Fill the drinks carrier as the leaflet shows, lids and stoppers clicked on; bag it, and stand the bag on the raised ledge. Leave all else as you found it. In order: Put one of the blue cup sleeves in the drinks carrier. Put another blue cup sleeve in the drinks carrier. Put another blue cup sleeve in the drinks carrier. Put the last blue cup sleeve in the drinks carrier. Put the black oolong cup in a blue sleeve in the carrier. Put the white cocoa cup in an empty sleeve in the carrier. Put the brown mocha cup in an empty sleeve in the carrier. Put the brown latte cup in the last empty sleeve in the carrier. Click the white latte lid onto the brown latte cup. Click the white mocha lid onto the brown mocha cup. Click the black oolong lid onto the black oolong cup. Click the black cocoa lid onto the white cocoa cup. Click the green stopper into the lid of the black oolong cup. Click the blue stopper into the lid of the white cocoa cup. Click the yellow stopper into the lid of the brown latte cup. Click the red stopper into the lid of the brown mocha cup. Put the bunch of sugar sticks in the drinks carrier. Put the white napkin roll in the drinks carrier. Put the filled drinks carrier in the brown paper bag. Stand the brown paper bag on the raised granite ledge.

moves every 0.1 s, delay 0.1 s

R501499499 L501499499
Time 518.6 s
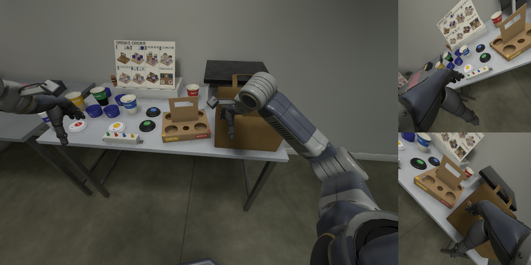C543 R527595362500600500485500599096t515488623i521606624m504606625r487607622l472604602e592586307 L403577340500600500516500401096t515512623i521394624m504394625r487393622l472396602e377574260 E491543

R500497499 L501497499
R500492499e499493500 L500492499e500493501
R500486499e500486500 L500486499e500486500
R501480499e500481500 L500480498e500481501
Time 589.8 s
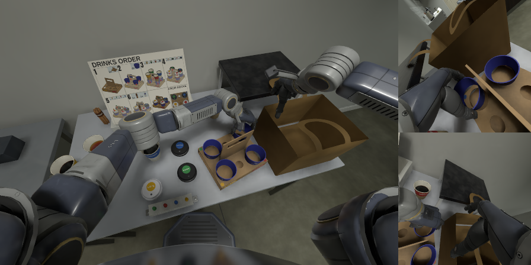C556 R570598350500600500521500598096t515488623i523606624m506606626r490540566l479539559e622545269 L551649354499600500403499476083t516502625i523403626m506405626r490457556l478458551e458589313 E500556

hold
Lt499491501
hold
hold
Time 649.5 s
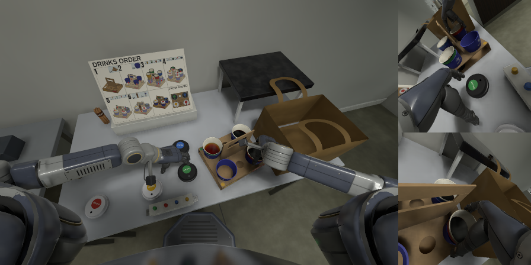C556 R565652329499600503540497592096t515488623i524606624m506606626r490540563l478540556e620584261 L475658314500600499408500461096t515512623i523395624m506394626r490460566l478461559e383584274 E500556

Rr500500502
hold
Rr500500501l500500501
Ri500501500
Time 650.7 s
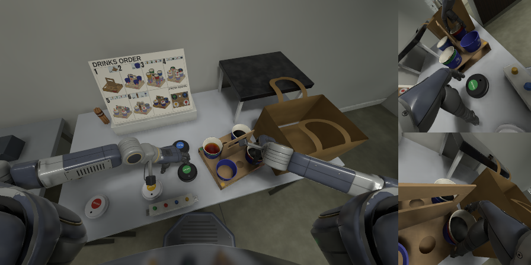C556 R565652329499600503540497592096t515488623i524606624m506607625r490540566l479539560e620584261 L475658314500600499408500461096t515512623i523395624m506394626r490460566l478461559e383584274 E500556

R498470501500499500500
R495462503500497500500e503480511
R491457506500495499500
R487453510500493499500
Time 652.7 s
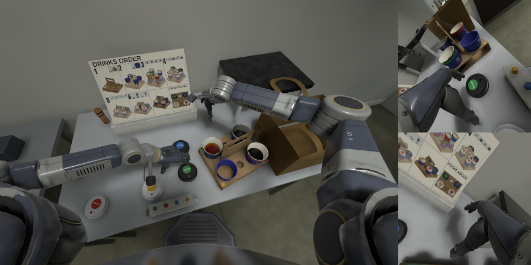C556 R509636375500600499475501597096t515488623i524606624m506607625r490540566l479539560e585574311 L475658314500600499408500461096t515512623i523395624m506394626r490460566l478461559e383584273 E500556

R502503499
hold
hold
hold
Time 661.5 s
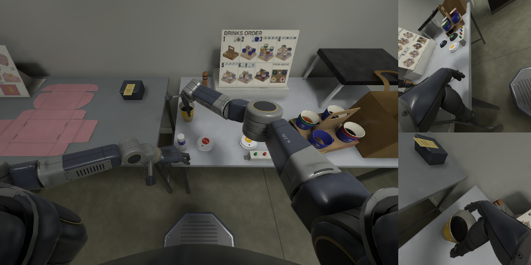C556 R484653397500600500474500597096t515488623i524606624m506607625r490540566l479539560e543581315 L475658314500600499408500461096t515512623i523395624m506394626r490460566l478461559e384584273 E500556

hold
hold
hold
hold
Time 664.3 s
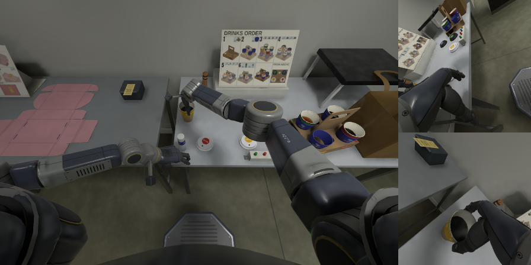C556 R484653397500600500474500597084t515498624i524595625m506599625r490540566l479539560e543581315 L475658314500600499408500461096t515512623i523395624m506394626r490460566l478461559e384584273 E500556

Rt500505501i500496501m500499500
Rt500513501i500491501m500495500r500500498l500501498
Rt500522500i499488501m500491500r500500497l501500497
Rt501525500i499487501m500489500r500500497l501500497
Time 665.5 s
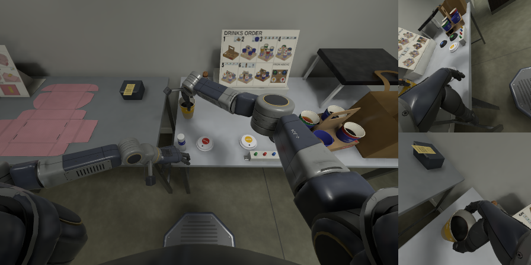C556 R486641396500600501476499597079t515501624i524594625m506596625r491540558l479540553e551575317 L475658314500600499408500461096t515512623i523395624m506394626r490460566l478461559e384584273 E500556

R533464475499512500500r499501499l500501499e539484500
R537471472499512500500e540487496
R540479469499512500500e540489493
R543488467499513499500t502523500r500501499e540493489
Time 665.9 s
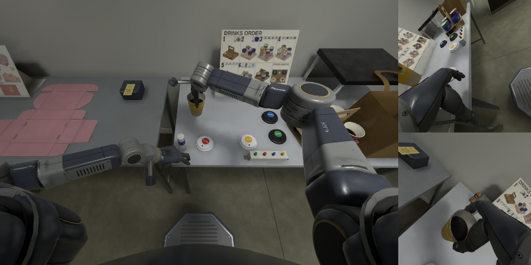C556 R499626386500600501493499600079t515501624i524594625m506596625r490542557l478541551e569568317 L475658314500600499408500461096t515512623i523395624m506394626r490460566l478461559e383584273 E500556

R545494467499513499500e538499486
R544497467499512500500e536501484
R544499466499512500500e537500481
R545499467499512500500e535499479
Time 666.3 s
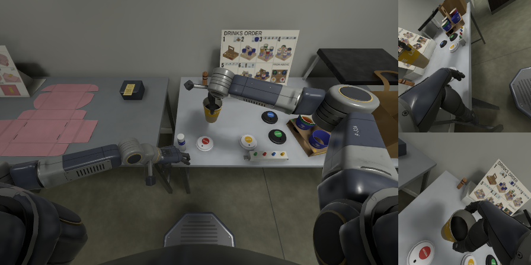C556 R518623372500600501512499599079t515501624i524594625m506596625r490542556l478541551e587566311 L475658314500600499408500461096t515512623i523395624m506394626r490460566l478461559e383584273 E500556

R545499468499512500500e533500477
R546500469499512499500e533501474
R548500472499512499500e531499472
R549499475499513500500e530499469
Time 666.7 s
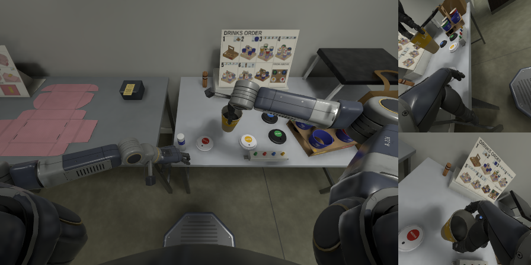C556 R538623358500600501530499596079t515501624i524594625m506596625r490542556l478541551e603566300 L475658314500600499408500461096t515512623i523395624m506394626r490460566l478461559e383584273 E500556

R550499478500513500500e528501466
R551499481500512500500e526498464
R552499485499512500500e523496464
R552499488499513499500e520497465
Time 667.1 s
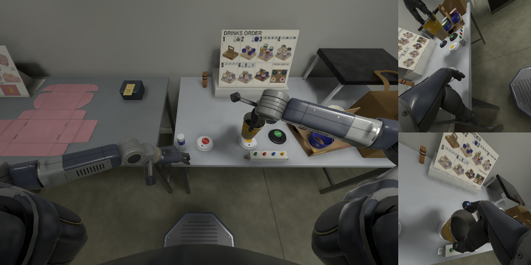C556 R560623348500600501547499588079t515501624i524594625m506596625r490542556l478541551e616566284 L475658314500600499408500461096t515512623i523395624m506394626r490460566l478461559e383584273 E500556

R552499492500513499500e517496466
R553499495500512500500e513496468
R553499498500512500500e510496472
R553498501500512499500e507496478
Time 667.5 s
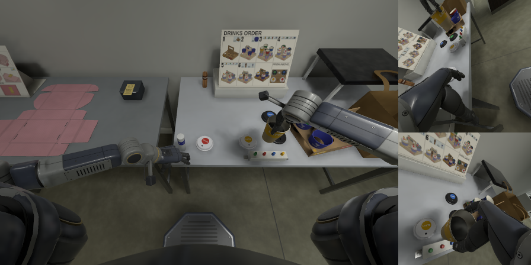C556 R584623345500600500563500577079t515501624i524594625m506596625r490542556l478541551e623564268 L475658314500600499408500461096t515512623i523395624m506394626r490460566l478461559e383584274 E500556

R554498503500512499500e505497482
R554498503500512499500e503500486
R553498503500512500500e502499490
R552498503501512500500e501498494
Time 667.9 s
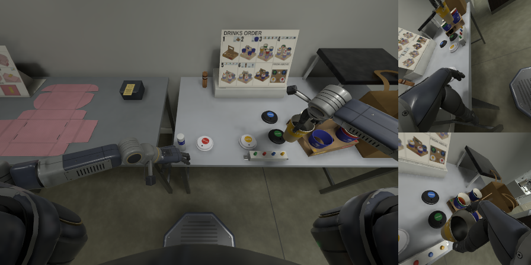C556 R608623346501600500577500564079t515501624i524594625m506596625r490542556l478541551e626564259 L475658314500600499408500461096t515512623i523395624m506394626r490460566l478461559e383584274 E500556

R553498504501511499500e501499495
R553498503500511499500
R552499503500512499500e499502505
R551502503501512499500e499500507
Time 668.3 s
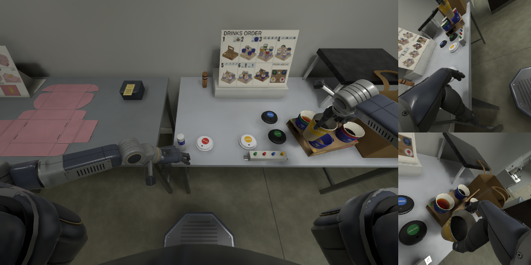C556 R632623348500600500587500550079t515501624i524594625m506596625r490542556l478541551e626564257 L475658314500600499408500461096t515512623i523395624m506394626r490460566l478461559e383584274 E500556

R542509503501510499500t500522500r500501499e498503508
R522521501500506499500e497511508
R506525500e497513505
R499514499
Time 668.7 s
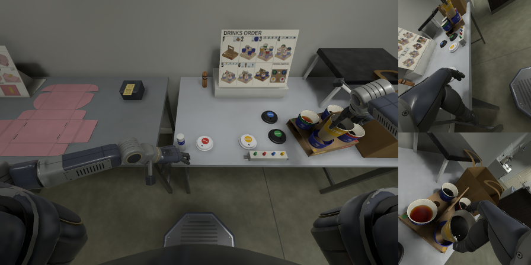C556 R650628349501600499593500536079t515501624i524594625m506596625r490543556l478541551e625565260 L474658314500600499408500461096t515512623i523395624m506394626r490460566l478461559e383584274 E500556

R498502499
hold
hold
hold
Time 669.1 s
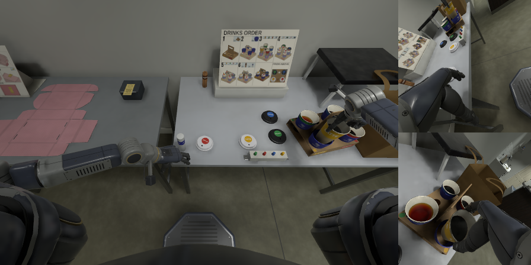C556 R650632349501600500593499536079t514501624i524594625m506596625r490543556l478541551e625567260 L475658314500600499408500461096t515512623i523395624m506394626r490460566l478461559e383584274 E500556

hold
R497498500
hold
hold
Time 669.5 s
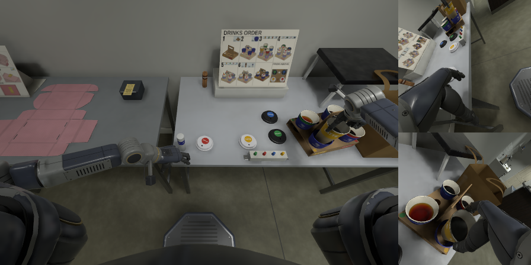C556 R650633349501600500593499536079t514501624i524594625m506596625r490543556l478541551e625567261 L475658314500600499408500461096t515512623i523395624m506394626r490460566l478461559e383584274 E500556

hold
R498509499502500501500
R497520499
R497524499502501500500
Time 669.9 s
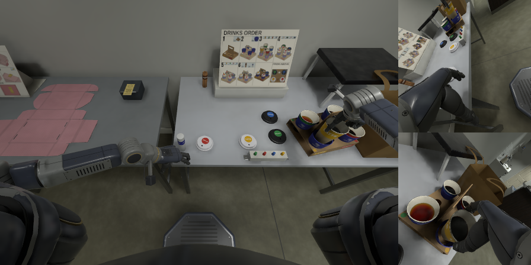C556 R649634349500600501593499536079t514501624i524594625m506596625r490543556l478541551e625569260 L475658314500600499408500461096t515512623i523395624m506394626r490460566l478461559e383584274 E500556

R498523499t502522500i498487501
R498522499e496510504
R499520499e496508505
R499516499e497507504
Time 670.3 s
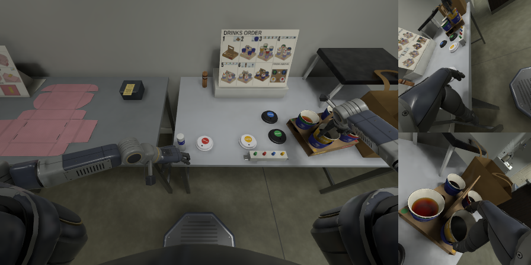C556 R649646349500600502593499536079t515501624i523594625m506596625r490543556l478541551e623575261 L475658314500600499408500461096t515512623i523395624m506394626r490460566l478461559e383584274 E500556

R499512498
R499505499
hold
hold
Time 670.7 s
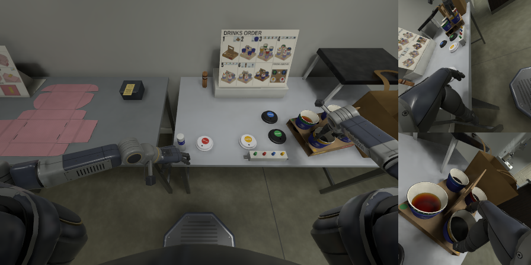C556 R649652349500600502593499536079t515501624i523594625m506596625r490543556l478541551e622578262 L475658314500600499408500461096t515512623i523395624m506394626r490460566l478461559e383584274 E500556

hold
hold
hold
R499500499t501517500i499490501m501492500
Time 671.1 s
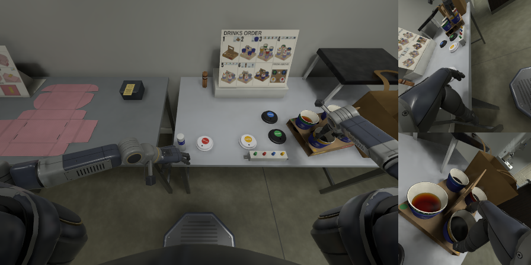C556 R649652349500600502593499536079t515501624i523594625m506596625r490543556l478541551e622578262 L475658314500600499408500461096t515512623i523395624m506394626r490460566l478461559e383584274 E500556

Rt500506500i500497500m500497500
Rt500499500i500501500m500501500
Rt500498500i500502500m500502500
Rt500497500i500503500m500503500
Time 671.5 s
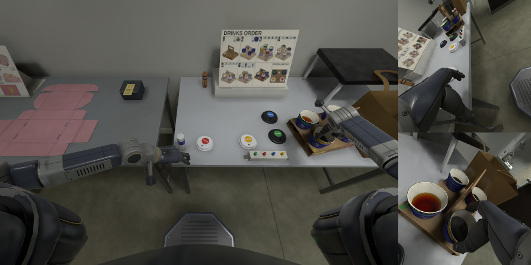C556 R649652349500600502593499536081t515500624i524595625m506597625r490543556l478541551e622578262 L475658314500600499408500461096t515512623i523395624m506394626r490460566l478461559e383584274 E500556

Rt500497500i500503500m500504500
Rt500489499i500508499m500508500r500498504l500500503
Rr500499504l500499503
Rr500498507l501498506
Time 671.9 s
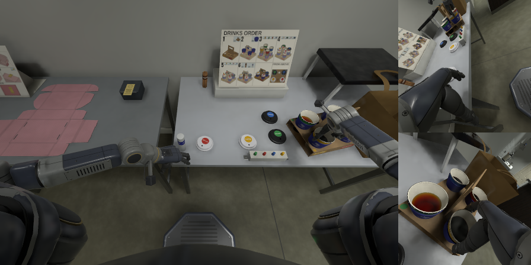C556 R649652349500600502593499536094t514493624i524601625m506603625r490542557l478541552e622578262 L475658314500600499408500461096t515512623i523395624m506394626r490460566l478461559e383584274 E500556

Rt501499500i500501500r500499504
Rr500501503l500500503
Rr500500502l500500502
R499497499r500500502
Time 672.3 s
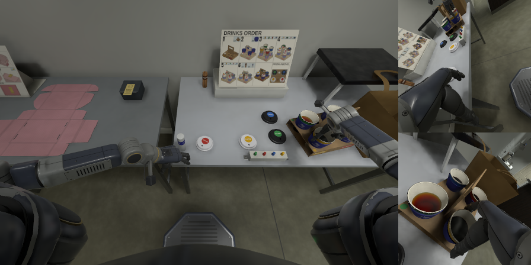C556 R649652349500600502593499536096t515487623i524606624m506606625r490541563l479539558e622578262 L475658314500600499408500461096t515512623i523395624m506394626r490460566l478461559e383584274 E500556

R499485499r500499502
R497474498l500500501
R484475494
R468483490500501501500e503493495
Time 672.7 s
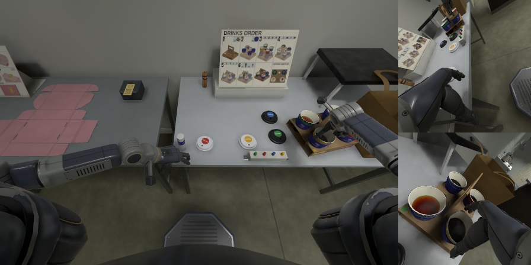C556 R648646349500600503593499536096t515487623i524606624m506606625r490541565l479539559e623576261 L475658314500600499408500461096t515512623i523395624m506394626r490460566l478461559e383584274 E500556

R456491487e502495496
R450498485499502500500e500500500
R447502484499502500500e497508504
R446502485499502500500e496509508
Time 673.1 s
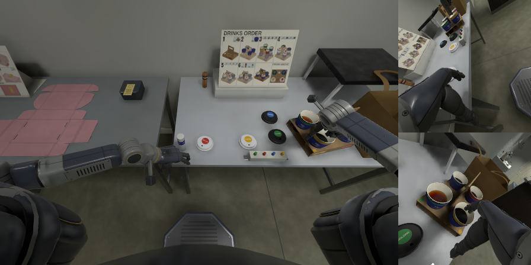C556 R631642344500600502594499534096t515487623i524606624m506606625r490540566l478539560e624574258 L475658314500600499408500461096t515512623i523395624m506394626r490460566l478461559e383584274 E500556

R446502489499502501500e494508516
R445503495499502501500e491510524
R445503504e485513534
R447504512499501500500e480513541
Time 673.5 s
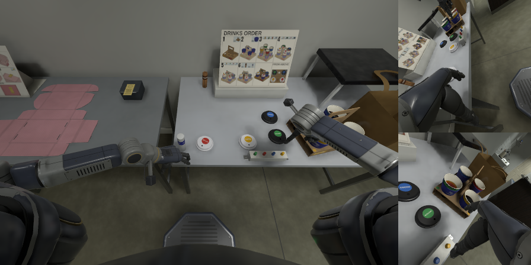C556 R607643340500600502595500531096t515487623i524606624m506606625r490540566l478539560e622578264 L475658314500600499408500461096t515512623i523395624m506394626r490460566l478461559e383584274 E500556

R449508517499502500500e475514543
R451514519499502500500e471515542
R456522519500502500500e468516537
R459529517500502501500e466518531
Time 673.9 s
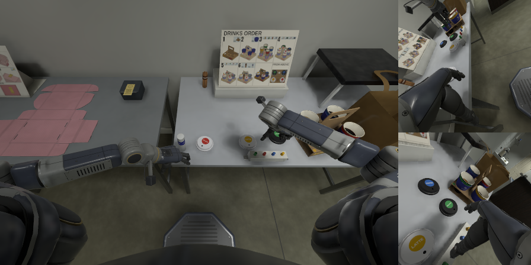C556 R585647347500600500596500528096t515487623i524606624m506606625r490540566l478539560e611584282 L475658314500600499408500461096t515512623i523395624m506394626r490460566l478461559e383584274 E500556

R462534515500502501500e465518527
R467534513
R480521507
hold
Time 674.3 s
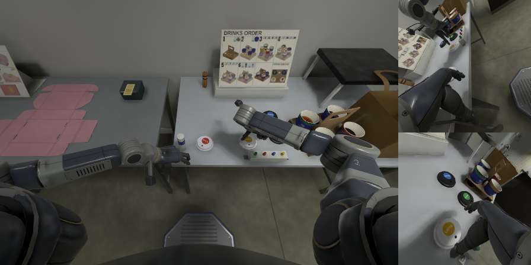C556 R568661355500600500597501526096t515487623i524606624m506606625r490540566l478539560e596592294 L475658314500600499408500461096t515512623i523395624m506394626r490460566l478461559e383584273 E500556

R500499499
R501499499
R501501500500500500500
R501510500
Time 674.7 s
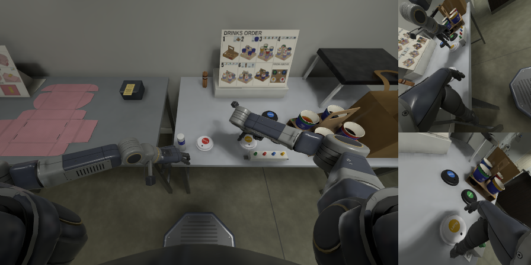C556 R566663355499600500597501526096t515487623i524606624m506606625r490540566l478539560e595593295 L475658314500600499408500461096t515512623i523395624m506394626r490460566l478461559e383584274 E500556

R501518500
R501520500
R501518500
R500517499e493504502
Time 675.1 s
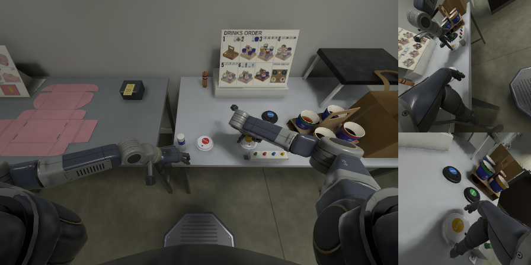C556 R567670356500600500597501526096t515487623i524606624m506606625r490540566l478539560e593596295 L475658314500600499408500461096t515512623i523395624m506394626r490460566l478461559e383584273 E500556

R500515499
R500509499
R500503498500501500500
hold
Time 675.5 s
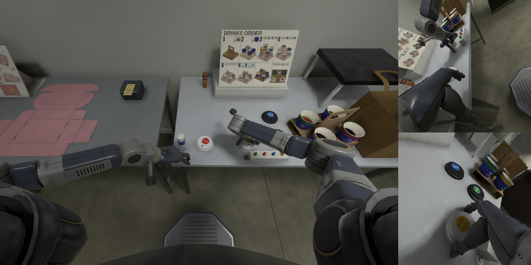C556 R567676356500600500597500526096t515487623i524606624m506607625r490540566l478539560e591597295 L475658314500600499408500461096t515512623i523395624m506394626r490460566l478461559e383584274 E500556

R501502499500500501500
Rt500504501i500492501m500494500
Rt500505501i500491501
R500502498t500505501i500493501m500493501
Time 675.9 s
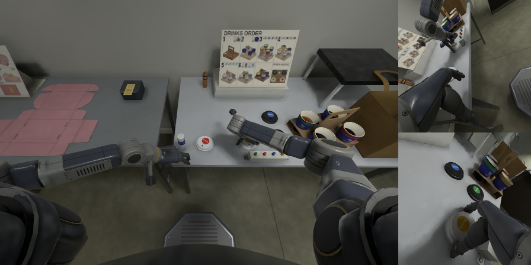C556 R567676356501600501597499525096t515489623i524603625m506606625r490540566l478539560e590598295 L475658314500600499408500461096t515512623i523395624m506394626r490460566l478461559e384584274 E500556

Rt500506501m500492501
Rt500503501i500499500
hold
Rm500493501
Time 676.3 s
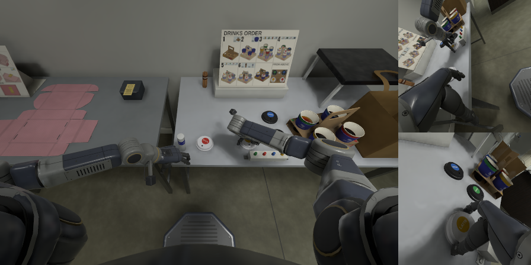C556 R567676356501600501597499525094t515491624i524599625m506603624r490540566l478539560e590598295 L475658314500600499408500461096t515512623i523395624m506394626r490460566l478461559e383584274 E500556

Rm500493501
hold
Rm500493501
hold
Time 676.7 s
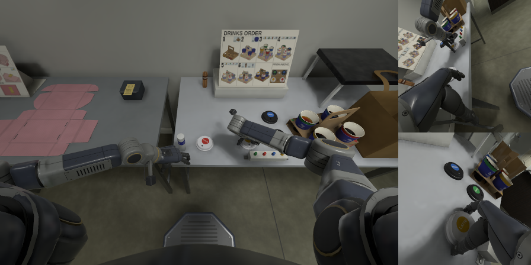C556 R567676356501600501597499525094t515491624i524599625m506601624r490540566l478539560e590598295 L475658314500600499408500461096t515512623i523395624m506394626r490460566l478461559e383584274 E500556

Rm500493501
Rt500503501i500497501m500497501
Rt500508502i500494501m500496501r500500499l501500499
Rt500513502i500492501m500493501r500500497l501500497
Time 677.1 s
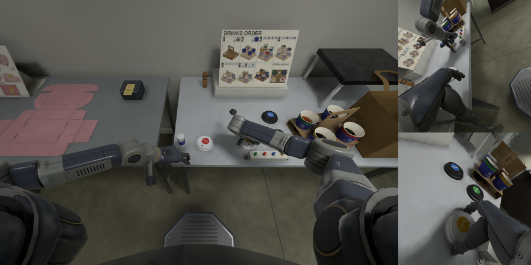C556 R567676356501600501597499525093t515491624i524599625m506600625r490540566l478539560e590598295 L475658314500600499408500461096t515512623i523395624m506394626r490460566l478461559e383584274 E500556

Rt500514502i499492501m500492501
Rr500500497l500500497
Rt501507501i499493501m500495500r500500497
R499500498r500500497l500500498
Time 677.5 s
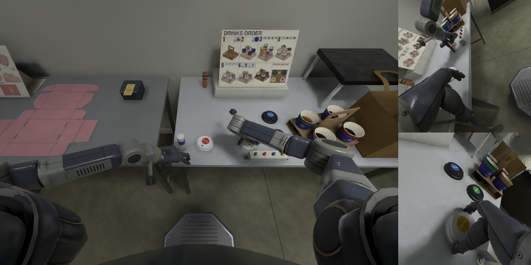C556 R567676356501600501597499525090t515494624i524598625m506599625r490540563l479539556e590598295 L475658314500600499408500461096t515512623i523395624m506394626r490460566l478461559e383584274 E500556

R499489498
R501475498
R510465495500499501500m500498501r499501499l500501499e519485496
R519462490500498500500e527482490
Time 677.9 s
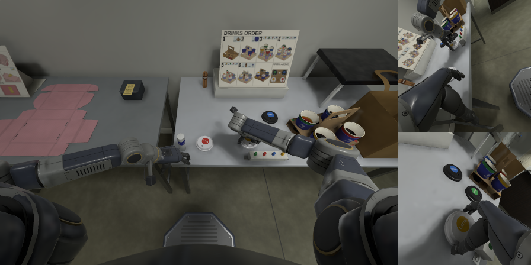C556 R567671356500600500597500525090t515493624i524598625m506597625r490540560l479539554e592596295 L475658314500600499408500461096t515512623i523395624m506394626r490460566l478461559e383584273 E500556

R529464486500496500500e532482482
R537467482499495500500e536481474
R543473480500495500500e536481467
R546480479500495500500e533483462
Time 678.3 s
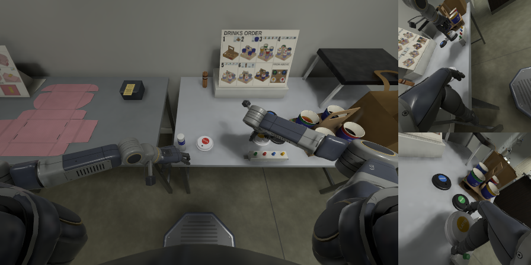C556 R579655350500600500595500530090t515493624i524598625m506598625r490541559l478540554e607588286 L475658314500600499408500461096t515512623i523395624m506394626r490460566l478461559e383584273 E500556

R548483480500495500500e529483459
R549484482499495500500t500510502m500497500r500501500e525481459
R550485487500495500500e520480462
R551486494500495500500e515482467
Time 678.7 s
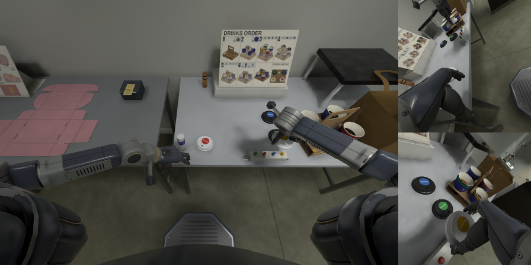C556 R600647342500600500593500538090t515493624i524598625m506598625r490541559l478541554e620580268 L475658314500600499408500461096t515512623i523395624m506394626r490460566l478461559e383584274 E500556

R552487501500495500500i499493501m500496500r500501498l500501499e510483476
R552487507500496500500e507485483
R552487511500496500500e504488491
R551488513501495500500e503489495
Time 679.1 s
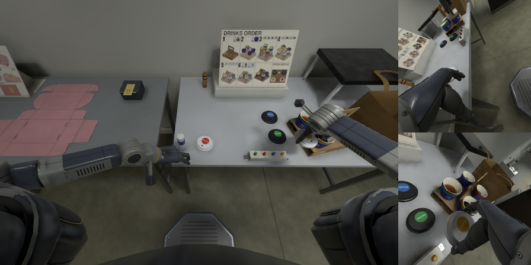C556 R623641342500600500589500545089t515493624i524597625m506597625r490542558l478541553e625572257 L475658314500600499408500461096t515512623i523395624m506394626r490460566l478461559e383584274 E500556

R550488513501495499500e502490499
R548491512500496499500e500495504
R532506508501497500500e498505506
R515521503501498500500e497511506
